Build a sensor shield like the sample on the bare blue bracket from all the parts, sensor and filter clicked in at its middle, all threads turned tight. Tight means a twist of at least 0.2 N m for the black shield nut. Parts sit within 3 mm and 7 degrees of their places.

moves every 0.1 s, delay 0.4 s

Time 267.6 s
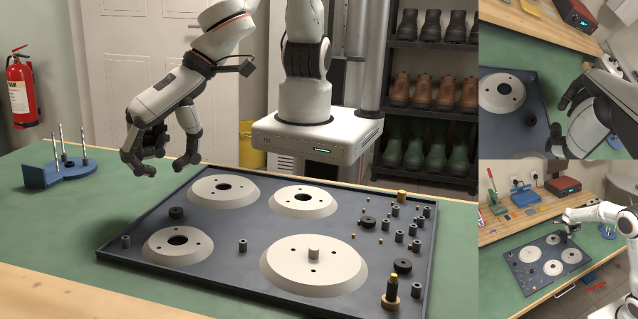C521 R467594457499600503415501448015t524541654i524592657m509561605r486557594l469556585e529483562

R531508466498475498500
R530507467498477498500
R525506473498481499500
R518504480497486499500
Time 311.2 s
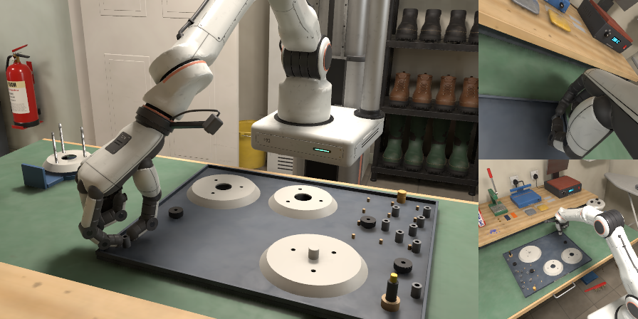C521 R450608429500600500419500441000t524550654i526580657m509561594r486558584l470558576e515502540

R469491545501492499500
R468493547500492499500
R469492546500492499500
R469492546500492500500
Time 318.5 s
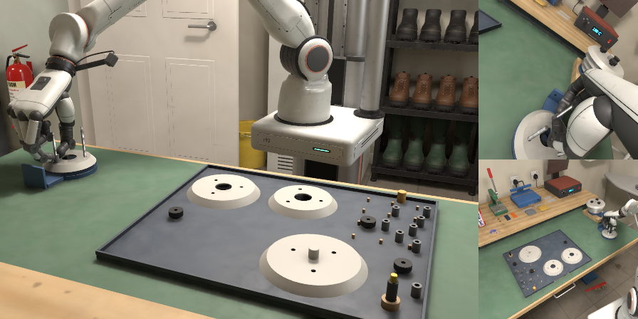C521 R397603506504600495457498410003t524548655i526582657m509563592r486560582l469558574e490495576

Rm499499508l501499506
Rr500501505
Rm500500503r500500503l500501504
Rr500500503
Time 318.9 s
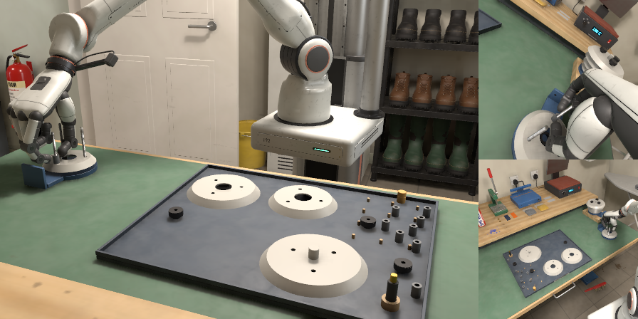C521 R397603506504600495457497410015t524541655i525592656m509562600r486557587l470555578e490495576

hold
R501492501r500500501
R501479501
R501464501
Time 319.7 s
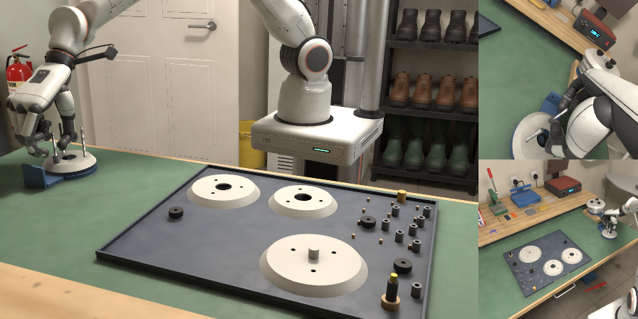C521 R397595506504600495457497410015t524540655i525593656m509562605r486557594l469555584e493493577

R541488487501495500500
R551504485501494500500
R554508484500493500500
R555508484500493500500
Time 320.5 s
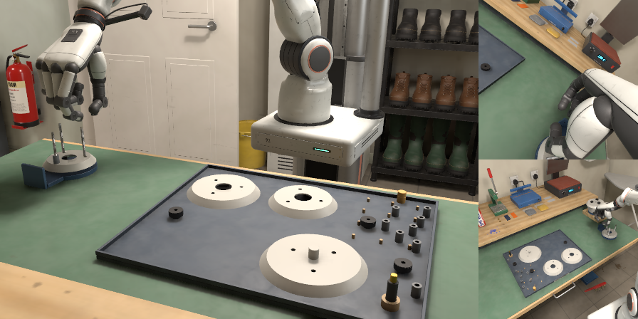C521 R425579497503600496467497405015t524540655i525593656m509562605r486557594l469555584e513481581

R552508484500494499500
R553508484500494500500
R552508485500493500500
R552507485500493499500
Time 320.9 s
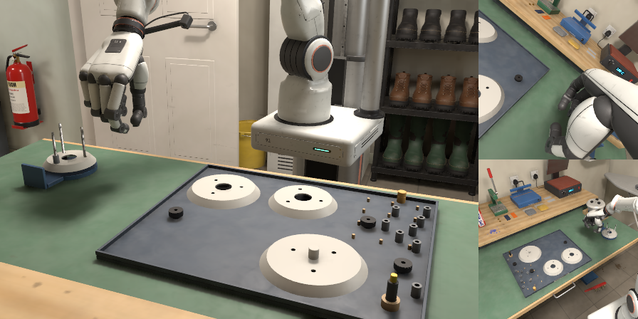C521 R447583490503600497476498403015t524540655i525593656m509562605r486557594l469555584e524477583

R552508485500494499500
R552508485500494500500
R552507485500494500500
R553508484500493499500
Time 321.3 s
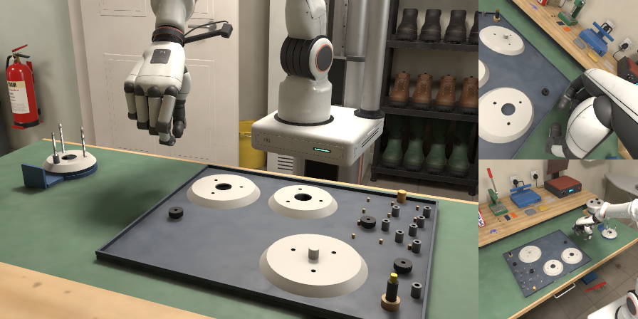C521 R470587483502600498486498401015t524540655i525593656m509562605r486557594l469555584e531475585

R553508484499493499500
R553508484499494500500
R552507485500494500500
R552507485500494499500
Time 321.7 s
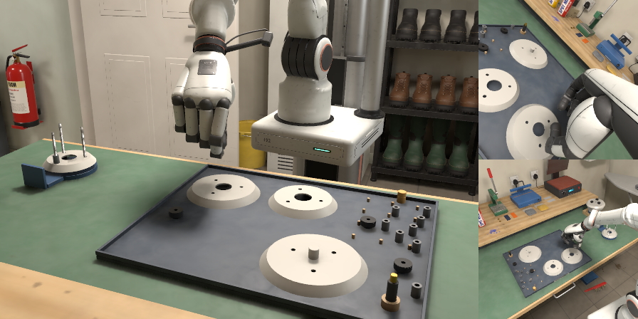C521 R493591476502600499495499400015t524540655i525593656m509562605r486557594l469555584e536475586

R553508484499494499500
R552508484499493499500
R552507485500493499500
R553507484500494500500
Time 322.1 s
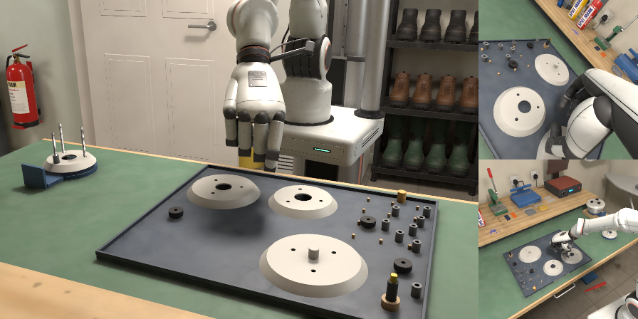C521 R516594469501600500504500400015t524540655i525593656m509562605r486557594l469555584e539475584

R553507484499494500500
R552507485499494499500
R550506485499494499500
R544505486499495499500
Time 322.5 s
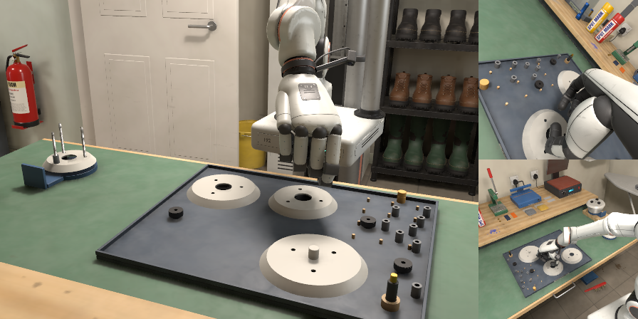C521 R539598462500600501514501401015t524540655i525593656m509562605r486557594l469555584e541476579

R534504490500496499500
R521501494499497499500
R509499497
hold
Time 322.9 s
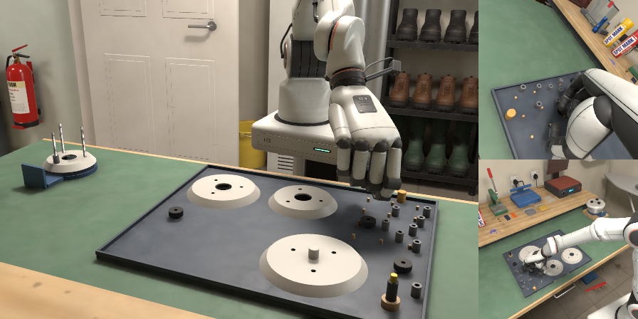C521 R560602456499600501523501403015t524540655i525593656m509562605r486557594l469555584e545478571

hold
hold
hold
R499499501
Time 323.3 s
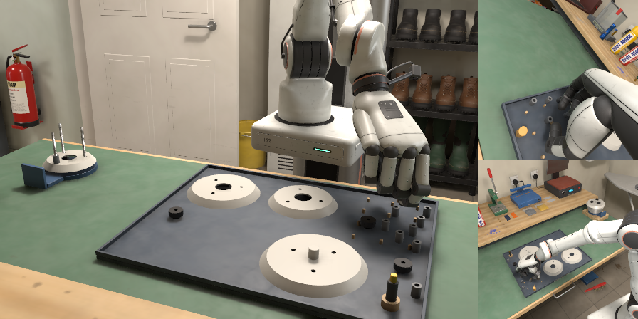C521 R566603454500600500525500403015t524540655i525593656m509562605r486557594l469555584e546478569

R498499501
R498499501
hold
hold
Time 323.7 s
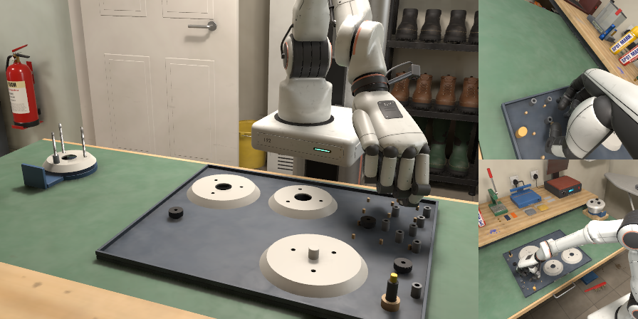C521 R566603454500600500525500403015t524540655i525593656m509562605r486557594l469555584e546478569

R501507502t500505500i500496500
R503515503
R503518503i500495500
R501513501t500502500i500495500
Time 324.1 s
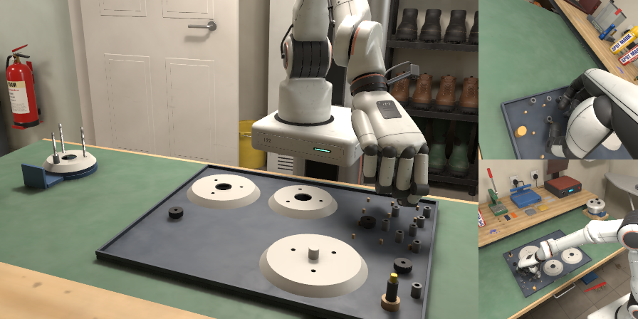C521 R565603454500600500525500403015t524540655i525593656m509562605r486557594l469555584e546478569

R500508501
Rt500502500i500495500
Rt500503500i500495500
Ri500495500
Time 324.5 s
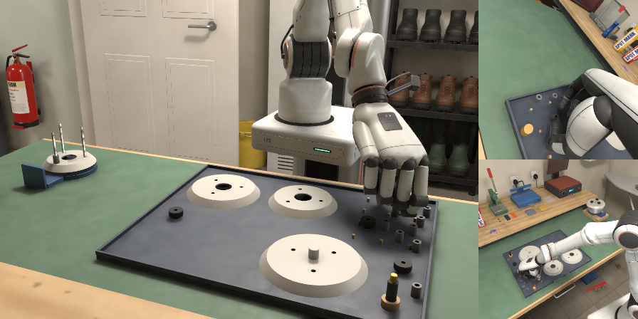C521 R566609454500600500525500403008t524545655i525588656m509562605r486557594l469555584e547480565

Rt500503500i501495500
Rt500504500i501495500
Ri501494500
Rt500500499i500499499
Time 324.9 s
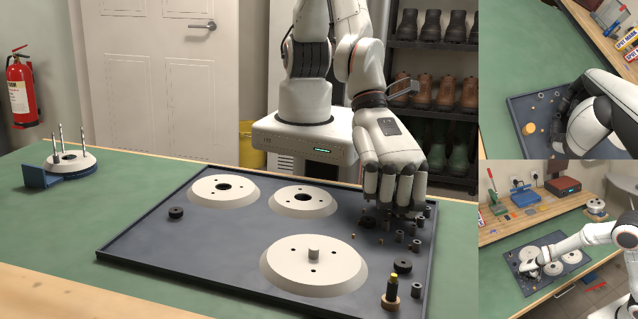C521 R566610454500600500525500403003t524548655i525583657m509562605r486557594l469555584e547480565

R499497501t501502498i500497497m500500497r500500497l501500498
R500487501m500500495r500500496l501501496
R498474502500501500500t501504499i501496499r500500496
R491464505500502500500m500500495r500500496l501501496
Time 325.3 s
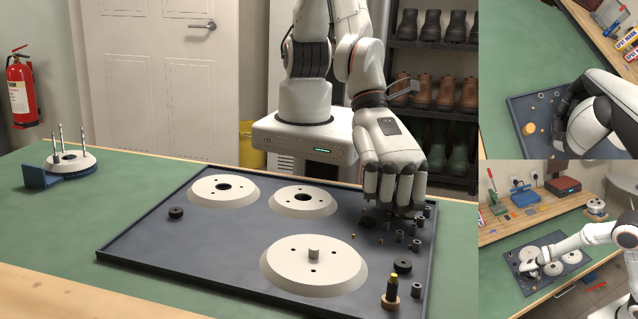C521 R566610454500600500525500403000t524550655i526580658m509562605r486557594l469555584e547480565

R481462508500504500500m500500496r500500496l501501497
R467473514501507500500i500496498m500500496r500501496l500501497
R455488519501510500500m500500496r500501496l500501497
R450497521501511500500m500500496r500501496l500501497
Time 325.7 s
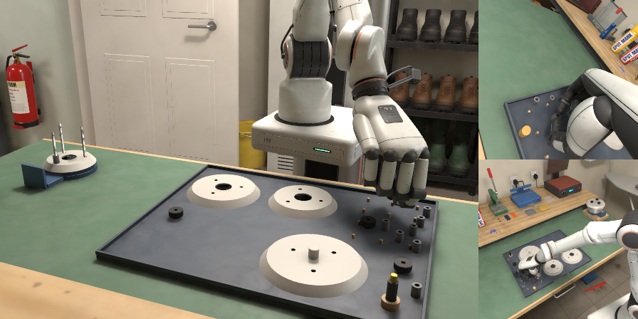C521 R565601455500600500524500403000t525550654i526579657m509562600r486557589l470556580e546478571

R448497521501511501500
R448497521501510501500m500501497r499501498l500501498
R449497521501510501500r499502498
R448497521501511501500
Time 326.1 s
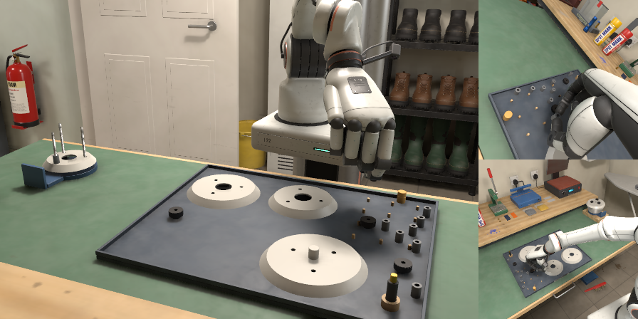C521 R548593462501600499511499401000t525550655i526579657m509562594r486558584l470558576e543475583

R448498521501511501500
R448497521501511501500
R449498521501511501500
R448497521501511502500
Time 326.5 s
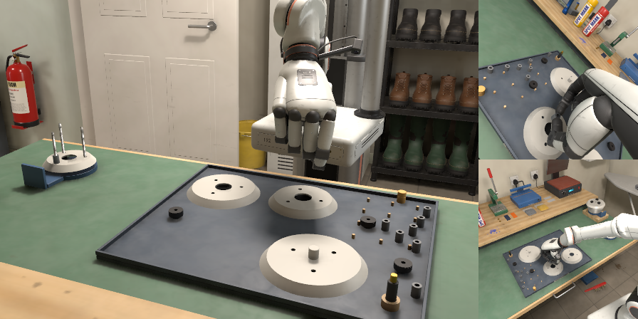C521 R527592470501600500495500400000t525550655i526579657m509563591r486560582l469559574e542474590

R448497522501511502500
R449497522501511501500
R448497521501511501500
R448497521501511502500
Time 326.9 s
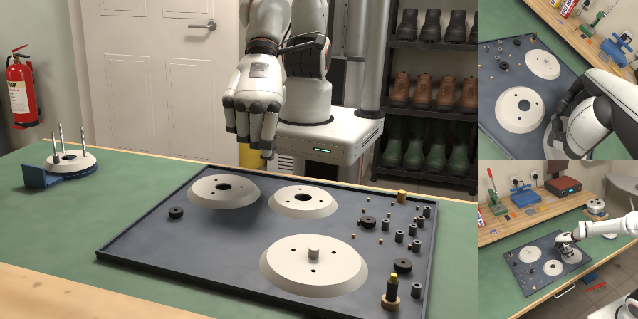C521 R505590479502600499479500402000t525550655i526579657m509563591r486560581l469559574e542474594

R449497521501511502500
R449497522501511501500
R448497522501511501500
R448497521501511502500
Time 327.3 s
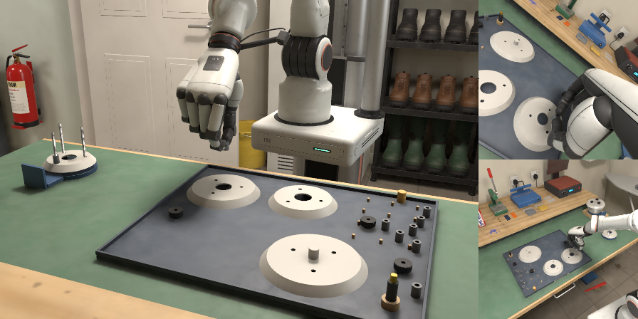C521 R483589488501600499463500407000t525550655i526579657m509563591r485560581l469559574e541474595

R449497521501512502500
R449497521501512501500
R449497521501511501500
R448497521501511502500
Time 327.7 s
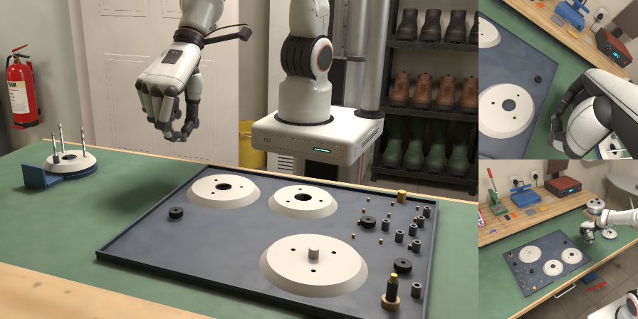C521 R462587496501600499449500414000t525550655i526579657m509563591r485560581l469559574e538474592

R449497521501511502500
R450497521500511501500
R450497521500511501500
R450496521501511502500
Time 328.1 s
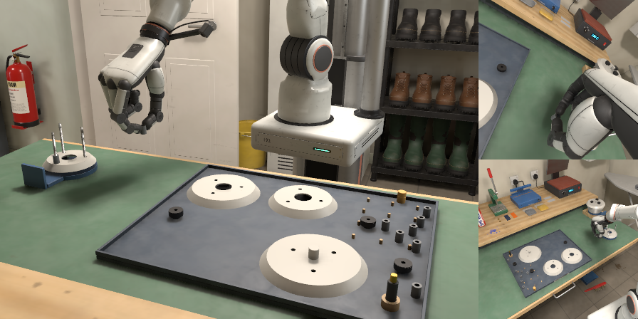C521 R440586505502600500435501424000t525550655i526579657m509563591r485560581l469559574e531475589

R450496521501511502500
R450497521500511502500
R453497520500511501500
R463497516501509501500
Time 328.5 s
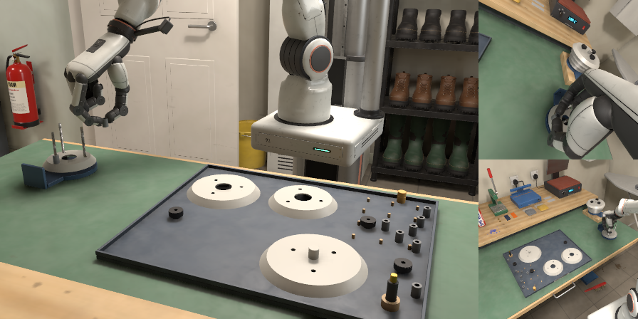C521 R418585514502600500424501436000t525550655i526579657m509563591r485560581l469559574e521477586

R473498511501506502500
R486499506
hold
R501499501
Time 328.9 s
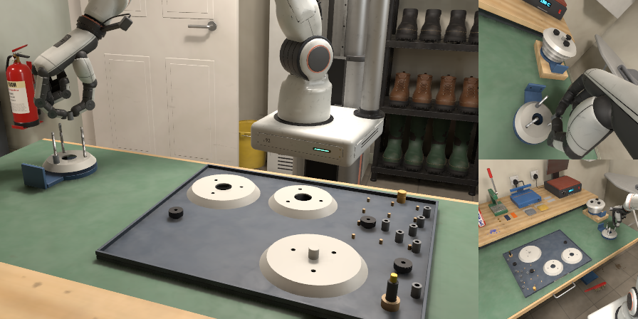C521 R399583521502600499415502448000t525550655i526579657m509563591r485560581l469559574e511481584

hold
R501499500500501501500
R501500500
R501501500
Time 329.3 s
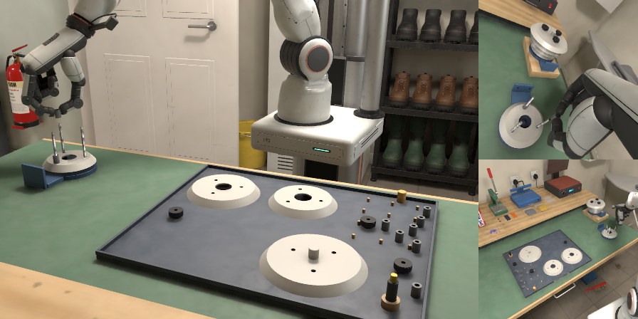C521 R395583523501600500413501450000t525550655i526579657m509563591r485560581l469559574e509482583

R501502500500500501500
R501503500499500502500
R502504500499500502500
R501504501500500502500
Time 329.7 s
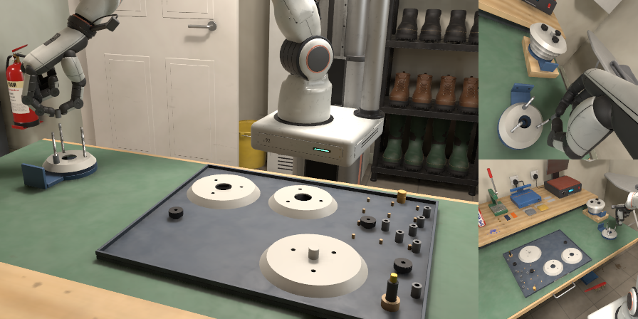C521 R395584523500600500413500451000t525550655i526579657m509563591r485560581l469559574e510482583

R501503500
R501503500
R501503501
R501503501
